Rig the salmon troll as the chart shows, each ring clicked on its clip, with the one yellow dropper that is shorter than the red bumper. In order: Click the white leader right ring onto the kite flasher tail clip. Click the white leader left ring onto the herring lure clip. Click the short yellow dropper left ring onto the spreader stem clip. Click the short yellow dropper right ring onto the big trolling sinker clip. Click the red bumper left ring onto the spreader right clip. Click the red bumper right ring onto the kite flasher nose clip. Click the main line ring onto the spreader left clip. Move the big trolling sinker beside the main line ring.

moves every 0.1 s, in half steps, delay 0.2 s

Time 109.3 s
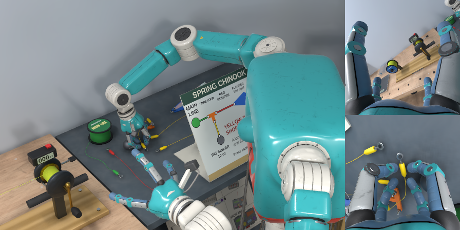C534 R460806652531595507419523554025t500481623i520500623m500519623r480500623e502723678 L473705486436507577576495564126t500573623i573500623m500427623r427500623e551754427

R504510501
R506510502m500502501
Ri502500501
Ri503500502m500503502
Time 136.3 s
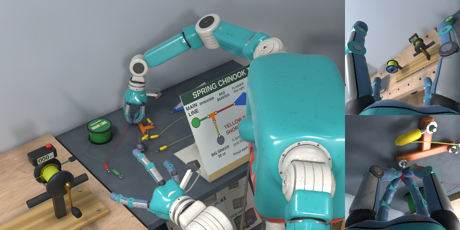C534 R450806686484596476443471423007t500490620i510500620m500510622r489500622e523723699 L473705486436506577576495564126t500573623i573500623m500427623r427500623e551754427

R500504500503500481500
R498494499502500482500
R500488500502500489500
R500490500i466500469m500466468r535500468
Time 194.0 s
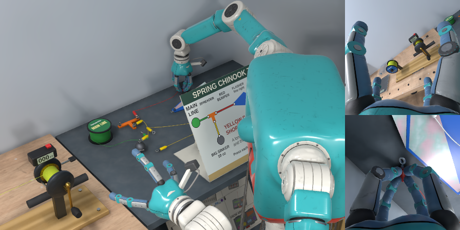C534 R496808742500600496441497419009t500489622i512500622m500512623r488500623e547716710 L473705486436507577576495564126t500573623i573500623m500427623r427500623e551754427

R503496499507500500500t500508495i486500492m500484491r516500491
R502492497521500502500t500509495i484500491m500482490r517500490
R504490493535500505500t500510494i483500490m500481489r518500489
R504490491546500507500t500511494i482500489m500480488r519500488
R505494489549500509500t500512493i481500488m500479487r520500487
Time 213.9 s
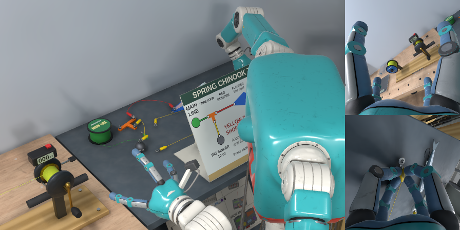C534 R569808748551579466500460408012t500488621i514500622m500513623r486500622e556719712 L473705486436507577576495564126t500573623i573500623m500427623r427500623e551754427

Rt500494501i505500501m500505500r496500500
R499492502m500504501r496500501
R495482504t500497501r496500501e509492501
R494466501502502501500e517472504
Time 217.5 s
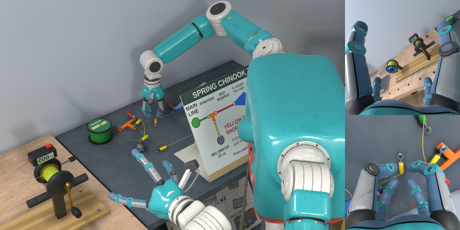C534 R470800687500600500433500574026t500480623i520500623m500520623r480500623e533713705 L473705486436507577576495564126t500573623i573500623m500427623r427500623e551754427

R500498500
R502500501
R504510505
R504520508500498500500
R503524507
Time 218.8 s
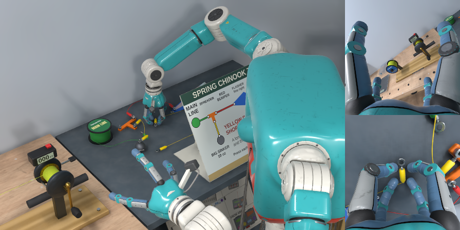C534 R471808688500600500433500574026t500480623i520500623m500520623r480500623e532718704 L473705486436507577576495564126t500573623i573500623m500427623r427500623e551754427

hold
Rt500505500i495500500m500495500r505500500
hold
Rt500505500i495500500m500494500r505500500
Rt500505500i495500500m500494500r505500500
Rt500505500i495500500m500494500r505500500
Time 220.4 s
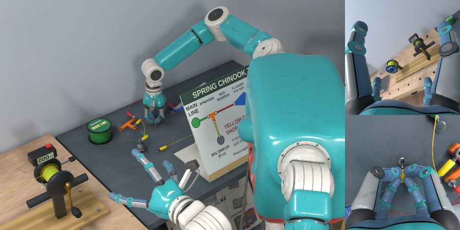C534 R471808689500600500433500574008t500490621i511500622m500511622r488500622e532718705 L473705486436507577576495564126t500573623i573500623m500427623r427500623e551754427

R506482480502510501500
R511484469502524501500
R515492464500538500500
R512494465499548502500
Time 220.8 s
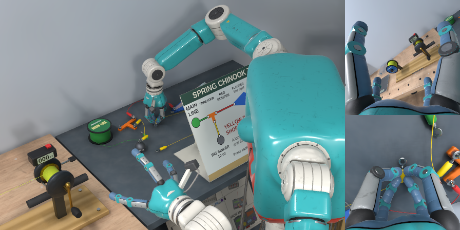C534 R472806686500600501437499578008t500490621i511500622m500511622r488500622e532717705 L473705486436507577576495564126t500573623i573500623m500427623r427500623e551754427

R511496466499552502500
R510496471500554500500
R510498471498554499500
R511500466498552499500e491496496
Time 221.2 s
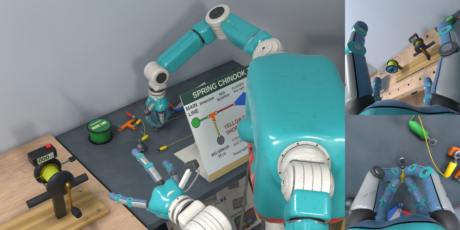C534 R474806678500600500468499595008t500490621i511500622m500511622r488500622e532717705 L473705486436507577576495564126t500573623i573500623m500427623r427500623e551754427

R510500463500548500500e487498494
R508500460500534500500e487504494
R505504460500518500500e490514493
R502510468500508500500e488520492
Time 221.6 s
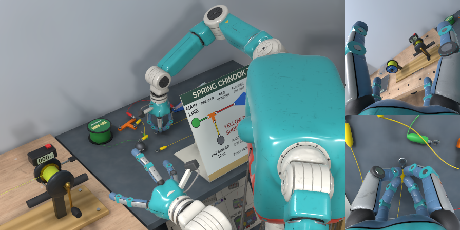C534 R476806671500600500504500600008t500490621i511500622m500511622r488500622e531717704 L473705486436507577576495564126t500573623i573500623m500427623r427500623e551754427

R498510477e488514492
R499508487e492510494
Re498502499
Rr523500484
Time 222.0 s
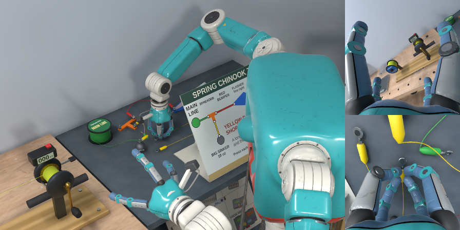C534 R476808665500600500509500600008t500490621i511500622m500511622r488500622e528720703 L473705486436507577576495564126t500573623i573500623m500427623r427500623e551754427

hold
hold
hold
R502500501t500511494i480501487m500480487r521501486
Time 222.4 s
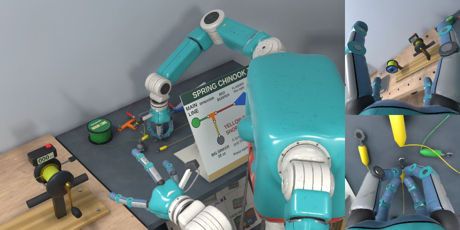C534 R476808664500600500509500600008t500490621i511500622m500511622r488500622e528720702 L473705486436507577576495564126t500573623i573500623m500427623r427500623e551754427

Rt500507497i486500493m500486493r514500492
Rt500502499i495500498m500495498r505500498
Rt500499500i501500500m500501500r499500500
R502502501t500498500i502500500m500502500r498500500
Rt500497500i503500500m500503500r497500500
Rt500496500i504500500m500504500r496500500
Ri504500500
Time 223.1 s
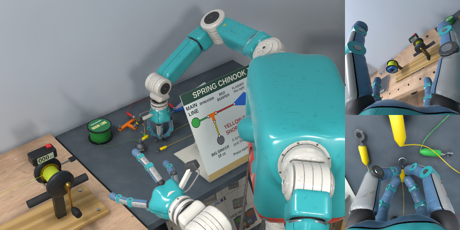C534 R476808664500600500509500600012t500488622i513500623m500513623r486500623e528720702 L473705486436507577576495564126t500573623i573500623m500427623r427500623e551754427

Rt500497500m500503500r497500500
hold
Rt500501500m500501500
R500496500t500499500i501500500m500502500r499500500
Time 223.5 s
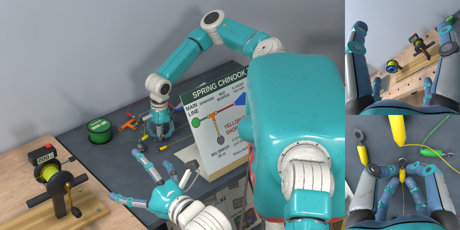C534 R476809665500600500509500600020t500484622i517500622m500517622r483500622e528720702 L473705486436507577576495564126t500573623i573500623m500427623r427500623e551754427

R500488500t500498501i502500501m500503501r498500501
R500478500t500497501
R501466498502496501500
R500456500501492503500i501500500r499500500
R493446510503478509500t500499500i501500500
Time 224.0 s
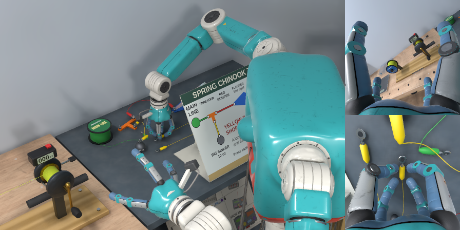C534 R476806665500600500509500600024t500482623i519500623m500519623r481500623e528719703 L473705486436507577576495564126t500573623i573500623m500427623r427500623e551754427

R485444519508462517500
R474456528515450525500
R467472538520444528500
R460482545524440526500
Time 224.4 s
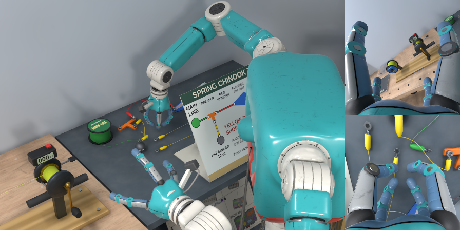C534 R473795667490599503488495599025t500481623i519500623m500519623r480500623e532713705 L473705486436507577576495564126t500573623i573500623m500427623r427500623e551754427

R459490547527438521500e508488503 Le498500499
R458494549528436509500
R456494547524436497500
R453496548517436482500
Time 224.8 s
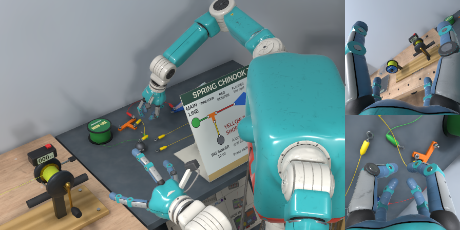C534 R464792677470595512449474582025t500481623i520500623m500519623r480500623e535710706 L473705486436507577576495564126t500573623i573500623m500427623r427500623e551754427

R453498548511438473500
R455500549504440466500
R457500546497444464500
R460504541492452468500
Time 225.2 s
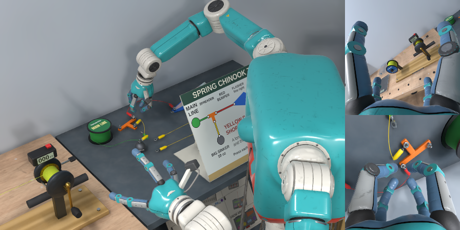C534 R454792687478597510415476547025t500481623i520500623m500519623r480500623e530710704 L473705486436507577576495564126t500573623i573500623m500427623r427500623e551754427

R466510535492460476500
R480518523496468485500
R492522512497478493500
R498514506499488497500
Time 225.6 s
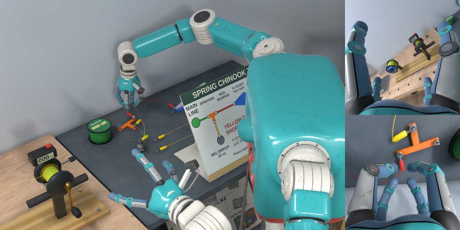C534 R446794695498600501401498517025t500481623i520500623m500519623r480500623e518717696 L473705486436507577576495564126t500573623i573500623m500427623r427500623e551754427

hold
hold
hold
hold
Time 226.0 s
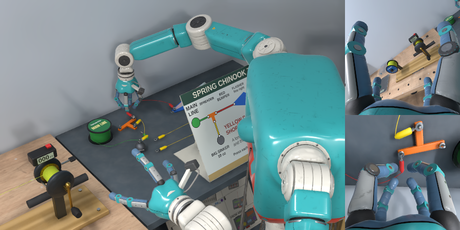C534 R446797696500600500400500509025t500481623i520500623m500519623r480500623e515720693 L473705486436507577576495564126t500573623i573500623m500427623r427500623e551754427

hold
hold
R502496501
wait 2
R500498500
R500500500
R501510503500496500500
R501520506500494500500
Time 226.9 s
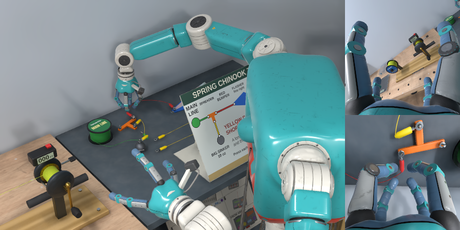C534 R446797696500600500400500509025t500481623i520500623m500519623r480500623e515720693 L473705486436507577576495564126t500573623i573500623m500427623r427500623e551754427

R501526506500494500500
R501524503
R502520501
R501516498
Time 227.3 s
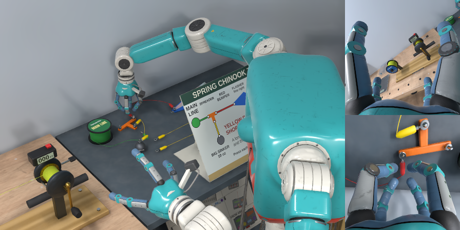C534 R446802697500600500400500505025t500481623i520500623m500519623r480500623e514723692 L473705486436507577576495564126t500573623i573500623m500427623r427500623e551754427

R501512498
R502508501
R502504501
hold
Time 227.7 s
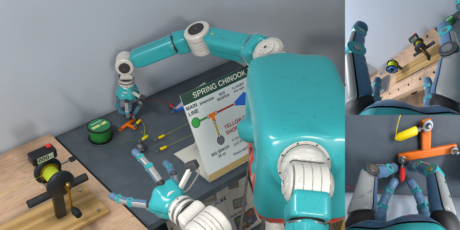C534 R446806697500600500400500505025t500481623i520500623m500519623r480500623e513725691 L473705486436507577576495564126t500573623i573500623m500427623r427500623e551754427

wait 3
Rt500503500i496500500m500496500r504500500
Rt500504500i495500500m500495500r505500500
Ri495500500m500494500r505500500
Rt500504501i495500500m500494500r505500500
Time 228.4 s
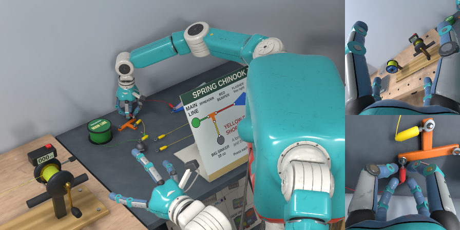C534 R446806697500600500400500505022t500482623i518500623m500518623r482500623e513726691 L473705486436507577576495564126t500573623i573500623m500427623r427500623e551754427

Rt500504501i495500500m500494500r505500500
Rt500501500i498500499m500498499r501500499
Rt500509494i485500491m500484490r515500491
Rt500519487i472500480m500471479r528500480
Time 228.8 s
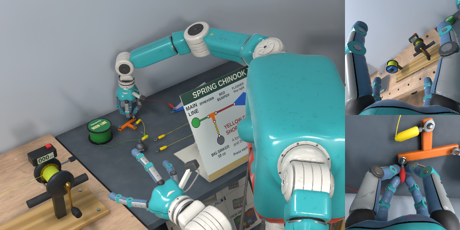C534 R446806697500600500400500505015t500486624i514500624m500514625r485500624e513726691 L473705486436507577576495564126t500573623i573500623m500427623r427500623e551754427

Rt500524482i466500472m500465471r534500472
Rt500522484i468500474m500467473r533500474
hold
Rt500521485
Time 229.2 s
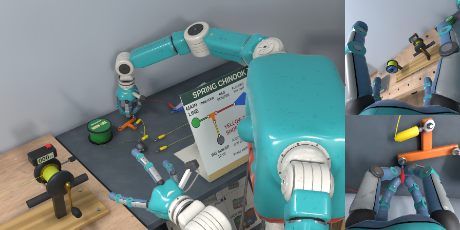C534 R446806697500600500400500505010t500488621i511500622m500511622r488500622e513726691 L473705486436507577576495564126t500573623i573500623m500427623r427500623e551754427

hold
R503496502
R513492506500502500500
R522490510500504500500
R533490512500508500500e526478525
R538494511500514500500
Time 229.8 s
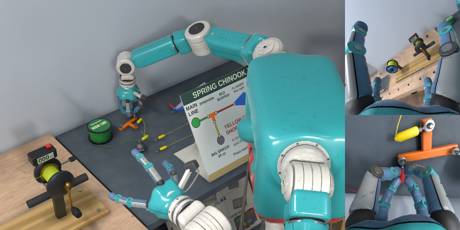C534 R447806698500600500400500506010t500488621i511500622m500511622r488500622e514725692 L473705486436507577576495564126t500573623i573500623m500427623r427500623e551754427

R541494511500516500500
R543498507500518500500
R542496506499518502500
R543498505500518500500
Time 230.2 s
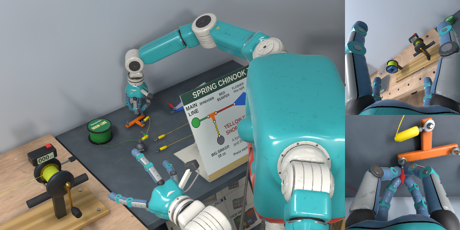C534 R455805700500600500401500516009t500488621i511500622m500511622r488500622e520721698 L473705486436507577576495564126t500573623i573500623m500427623r427500623e551754427

R542498502500518500500
R543498498498516499500
R542498495498512499500
R537498491500508500500
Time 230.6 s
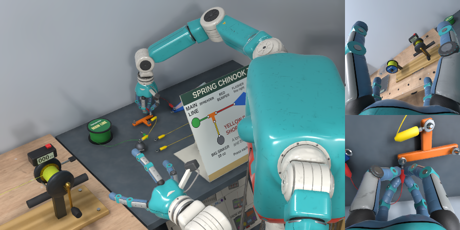C534 R464805701500600500404500529009t500488621i511500622m500511622r488500622e528718703 L473705486436507577576495564126t500573623i573500623m500427623r427500623e551754427

R524504490
R511508488
R503506492
hold
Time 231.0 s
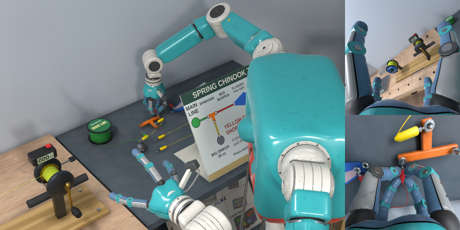C534 R470806699500600500406500534009t500488621i511500622m500511622r488500622e533716705 L473705486436506577576495564126t500573623i573500623m500427623r427500623e551754427

hold
hold
Rt500518488i472500480m500471478r528500480
Rt500508495i487500493m500486492r513500493
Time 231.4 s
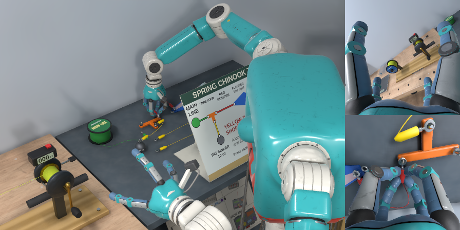C534 R470807699500600500406500534009t500488621i511500622m500511622r488500622e533716705 L473705486436507577576495564126t500573623i573500623m500427623r427500623e551754427

Rt500499500i501500500m500501500r499500500
Rt500498500i502500500m500502500r499500500
Rt500498500i502500500m500502500r498500500
R501498498t500498499i502500499m500502499r498500499
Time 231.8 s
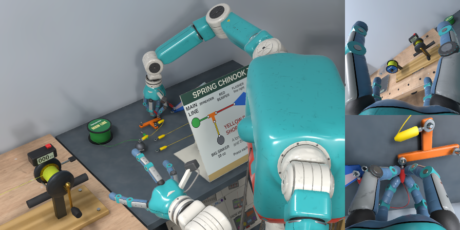C534 R470807699500600500406500534014t500486622i513500622m500513623r486500623e533716705 L473705486436507577576495564126t500573623i573500623m500427623r427500623e551754427

Ri502500499r498500499
Rt500498500m500502500
Rt500499500
R500484500499498502500
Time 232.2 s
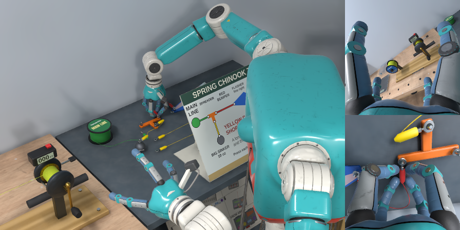C534 R470807698500600500406500534018t500484621i516500622m500515622r484500622e533716705 L473705486436507577576495564126t500573623i573500623m500427623r427500623e551754427

R500466500499492502500t500501500i502500500m500503500
R501460498502474504500t500499501i503500501r498500501
R502464494503456507500t500498501
R500468490505442511500t500497501i502500501r497500501
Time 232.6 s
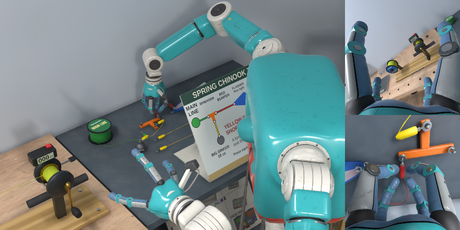C534 R470802698499600500404499529021t500483621i517500622m500517622r483500622e534714706 L473705486436507577576495564126t500573623i573500623m500427623r427500623e551754427

R498470484508432513500t500498501m500501501e520474506
R498476477511428512500i501500501m500501501e512476503
R496482473513428513500
R496488473517430511500
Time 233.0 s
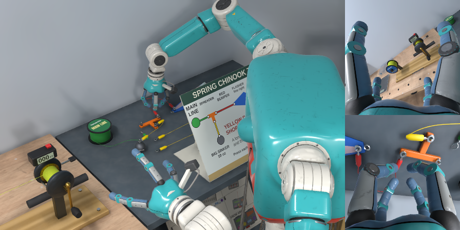C534 R470796696490600503402491484025t500481623i519500623m500519623r481500623e538710707 L473705486436507577576495564126t500573623i573500623m500427623r427500623e551754427

R496492473519430511500
R495494472520428509500
R498496474523430506500
R498496474525430502500
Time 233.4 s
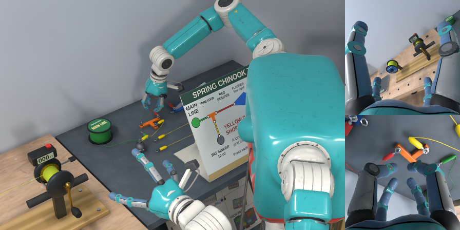C534 R469794690479598507425489435026t500480623i520500623m500520623r480500623e540707708 L473705486436507577576495564126t500573623i573500623m500427623r427500623e551754427

R496496473523430501500
R496496473519430496500
R496498473514428493500
R495498475511426491500
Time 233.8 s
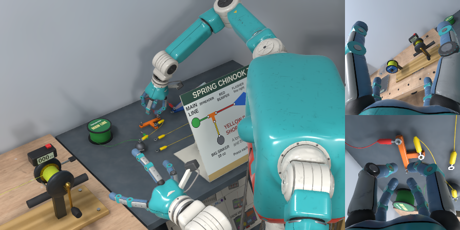C534 R468794685472595511468502405026t500480623i520500623m500520623r480500623e539707708 L473705486436507577576495564126t500573623i573500623m500427623r427500623e551754427

R495498475508426491500e483496493
R495498475507426493500
R495498475506426494500
R496502473505426496500
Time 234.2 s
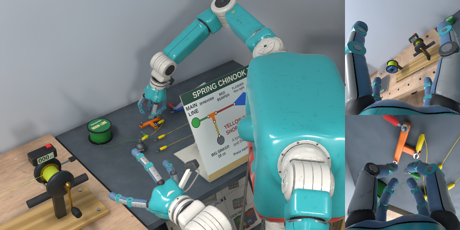C534 R466794679474597504522510403026t500480623i520500623m500520623r480500623e537707707 L473704486436507577576495564126t500573623i573500623m500427623r427500623e551754427

R494500474503426499500
R495504472502426504500
R495508472503426507500
R497514479504436508500
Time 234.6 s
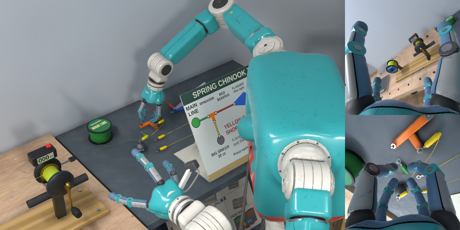C534 R465794673476597493569512429026t500480623i520500623m500520623r480500623e535707706 L473705486436507577576495564126t500573623i573500623m500427623r427500623e552754427

R499520487504446508500
R500520493504460508500
R501514498503472507500
R502506501502484504500
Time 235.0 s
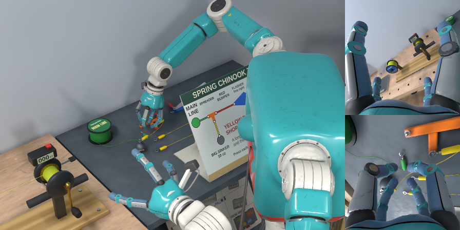C534 R464798669476596485592518466026t500480623i520500623m500520623r480500623e533710706 L473705486436507577576495564126t500573623i573500623m500427623r427500623e552754427

R502500501502494501500
R500498500
hold
R500498500
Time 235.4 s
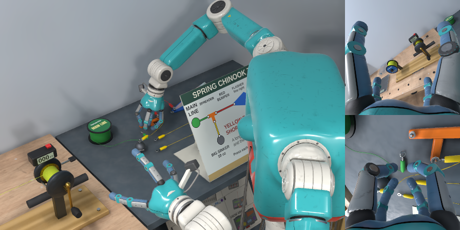C534 R464800669475596484595521476026t500480623i520500623m500520623r480500623e533711705 L473705486436507577576495564126t500573623i573500623m500427623r427500623e552754427

R497506505
R492514509
R488522507499498502500
R489524502
R495522497499498502500
